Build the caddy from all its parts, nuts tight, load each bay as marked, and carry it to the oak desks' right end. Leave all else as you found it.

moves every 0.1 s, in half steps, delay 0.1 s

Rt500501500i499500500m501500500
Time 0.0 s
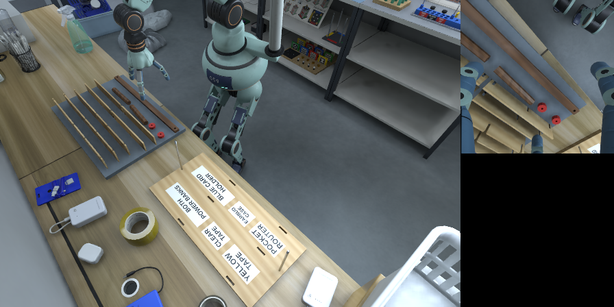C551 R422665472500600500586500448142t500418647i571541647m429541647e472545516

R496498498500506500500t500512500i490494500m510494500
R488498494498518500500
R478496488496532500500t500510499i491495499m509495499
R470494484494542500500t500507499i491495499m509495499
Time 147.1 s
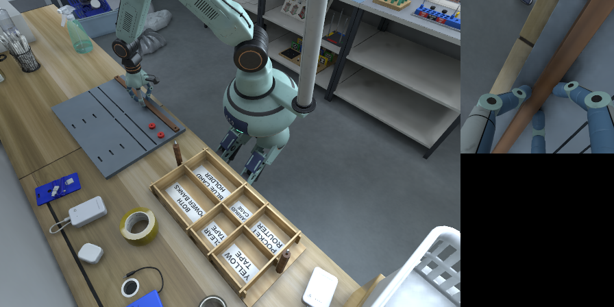C551 R409694483500600500427500431035t500487649i525520647m475520647e458560469

Rt500523486i499490498m502490498
Rt500518486i499483496m502483496
Rt500513489i497480496m504480495
Rt500511489i494479495m507478494
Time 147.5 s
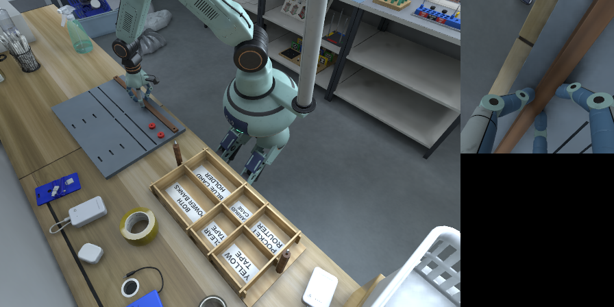C551 R409694483500600500427500431034t500486646i525518647m475518647e458560469

R500496500
R500482500
R502464500
R508452496
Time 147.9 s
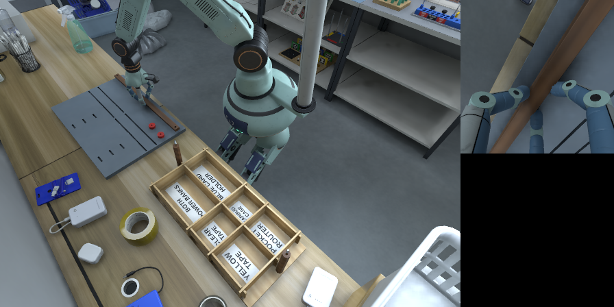C551 R409690483500600500427500431034t500481646i524513646m475513646e460558469

R516444490
R534438480
R550434470
R564432462
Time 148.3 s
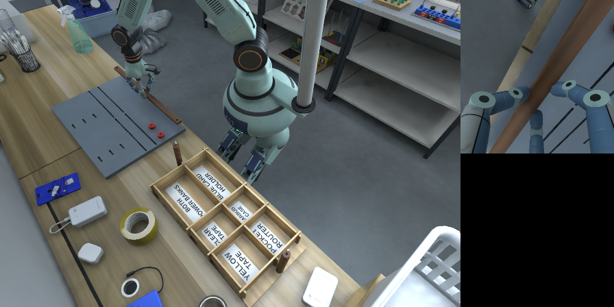C551 R416677479500600500427500431034t500481646i524513646m475513646e473549465

R570428460
R572428458
R574430454
R576438450
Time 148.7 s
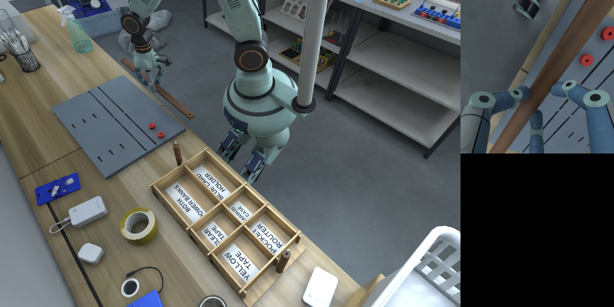C551 R431662470499600500427500431034t500481646i524513646m475513646e495539461

R578446446500502498500
R582456440
R584466434
R584480430
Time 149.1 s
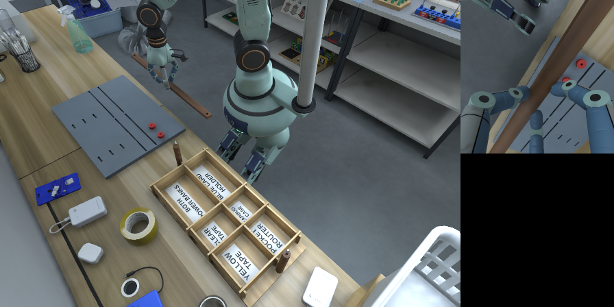C551 R451652455499600501427500432034t500481646i524513646m476513646e518535462

R584490426
R580496422
R578498420
R574500416
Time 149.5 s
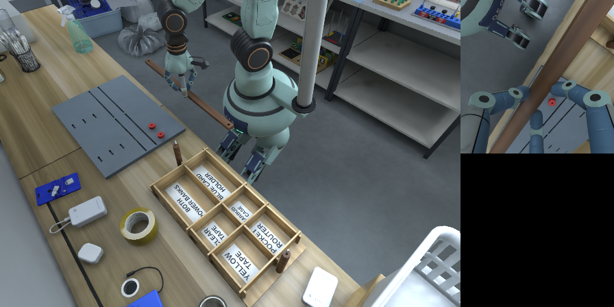C551 R466651441499600501427500432034t500481646i524513646m476513646e529535471

R567500412
R561500406
R557500404
R553500400
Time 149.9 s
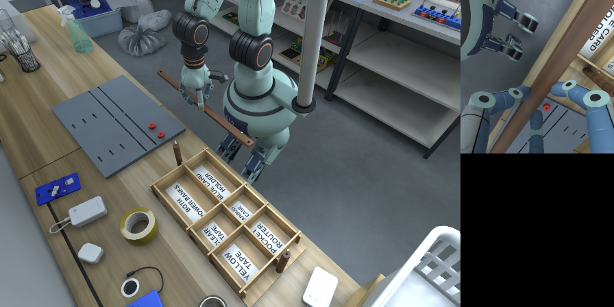C551 R480651422499600502427500432034t500481646i524513646m476513646e522535476

R549500398
R547500394498502498500
R547500396
R547500394
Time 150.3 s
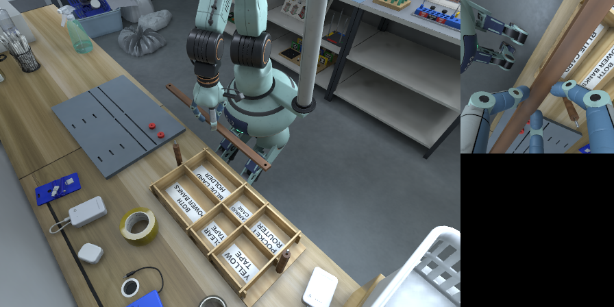C551 R492651397499600502426501433034t500481646i524513646m476513646e511535466

R545500394
R543502394
R537502392
R525504388
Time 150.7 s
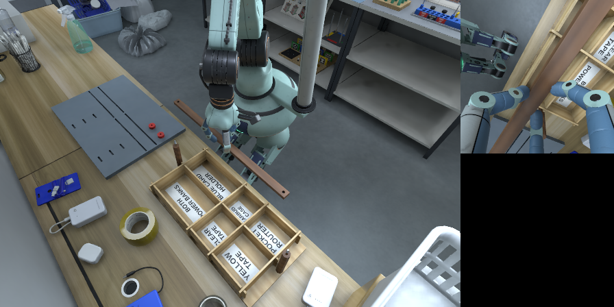C551 R500651378499600501426501433034t500481646i524513646m476513646e508539449

R511508388
R495510398
R486510414
R484508434
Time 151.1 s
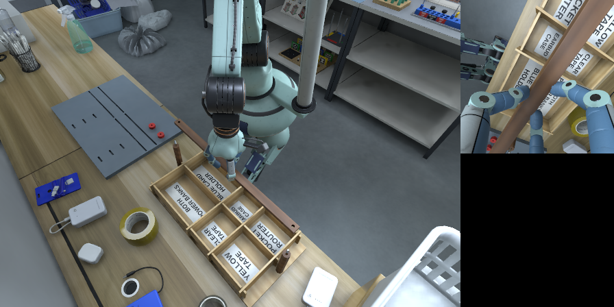C551 R500652356500600501426501433034t500481646i524513646m475513646e506545431

R486506454
R490504474
hold
hold
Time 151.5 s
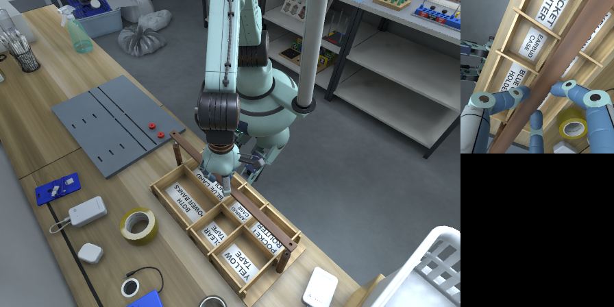C551 R498653350500600501426501433034t500481646i524513646m475513646e505548426

hold
R500504498496500502500
R500508498494500504500
R500510498494500504500
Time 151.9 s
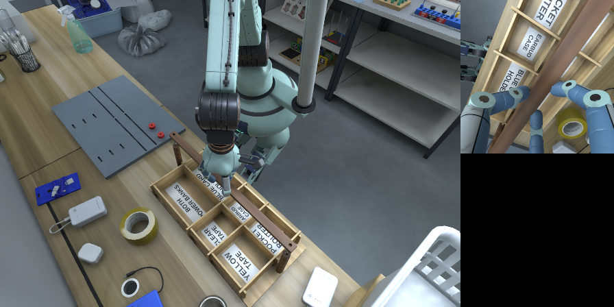C551 R498654350499600499426498432034t500481646i524513646m475513646e506548426

R500508498494500504500
R498506498
hold
R500500500
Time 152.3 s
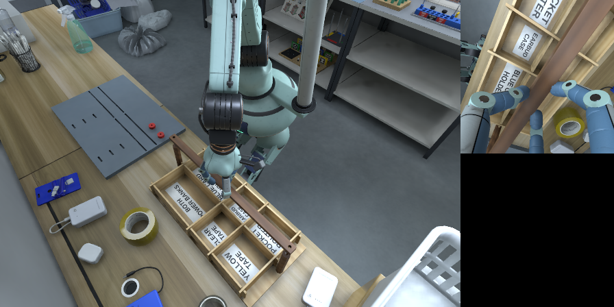C551 R498656349497600496426495433034t500481646i524513646m475513646e506548426

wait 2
R500502500500502502500
R500504500500502504500
R502506500
R500506500
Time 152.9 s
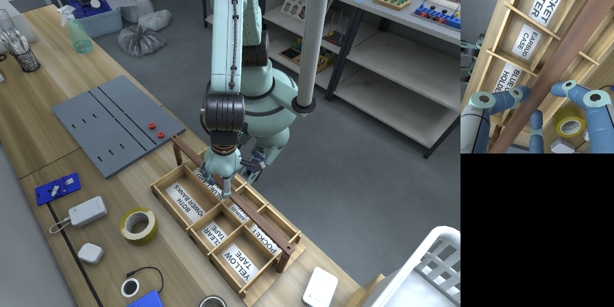C551 R498657349495600496426494433034t500481646i524513646m475513646e506548426

R500508500
R500508500
R500508500
R500506500
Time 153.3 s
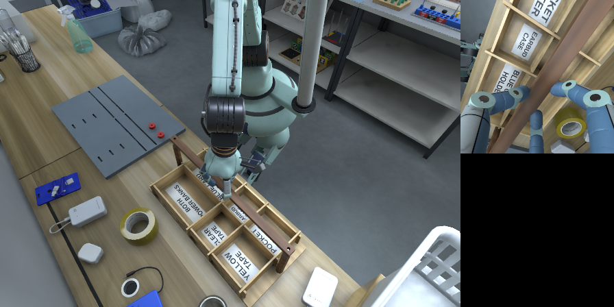C551 R498658349495600496426494433034t500481646i524513646m476513646e506548425

R500504500
hold
hold
hold
R500506500
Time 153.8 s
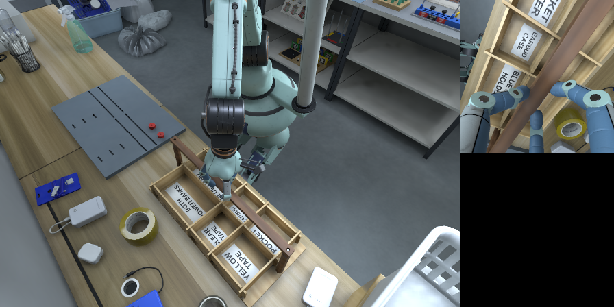C551 R498659349495600496426494433034t500481646i524513646m475513646e506549425

R500510500
R500512500
R500512500
R500514500
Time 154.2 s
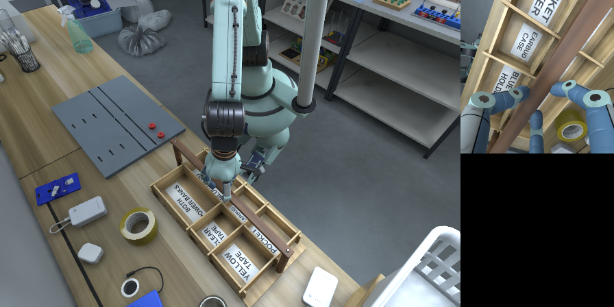C551 R498661349495600496426494433034t500481646i524513646m476513646e506549424

R500512500
R500510500
hold
R500500500500498500500
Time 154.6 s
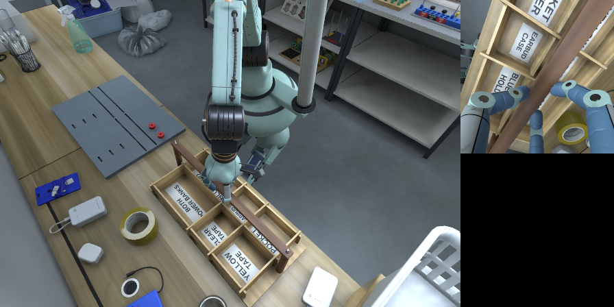C551 R498663349495600496426494433033t500481646i524513646m476513646e506550423

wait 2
Rt500505501i500501501m500501501
Rt500502500i500501500m500501500
R498500498t500499500i501500500m499500500
R498496498t500497498i503500499m497500499
R498482498t500495499i505501500m496501500
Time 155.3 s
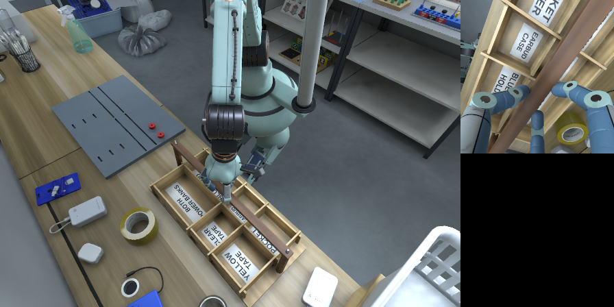C551 R498663349495600496426494433038t500478647i525514646m475514646e505550423

R500466504t500480499i514507500m486508500
R502462524t500480500i510506500m490507500
R506468550500498500500t500487500i506504500m494504500
R506478576502496500500
